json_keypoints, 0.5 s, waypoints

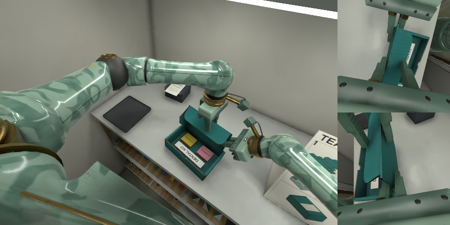R 455 9 969, 16 73 -66, 98 -22 0, 7. L 456 65 1033, -3 -14 -99, -97 24 0, 33. Base. Camera 99 39 1488, 56 32 -76, 50 -87 0
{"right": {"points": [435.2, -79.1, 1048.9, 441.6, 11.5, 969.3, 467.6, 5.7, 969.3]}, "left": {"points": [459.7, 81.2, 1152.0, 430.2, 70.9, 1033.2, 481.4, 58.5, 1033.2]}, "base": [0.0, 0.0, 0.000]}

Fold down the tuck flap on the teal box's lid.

{"right": {"points": [436.0, -79.2, 1049.5, 445.3, 10.8, 970.0, 464.8, 6.4, 969.8]}, "left": {"points": [466.7, 80.5, 1133.0, 430.3, 71.7, 1014.2, 495.1, 56.0, 1014.2]}}
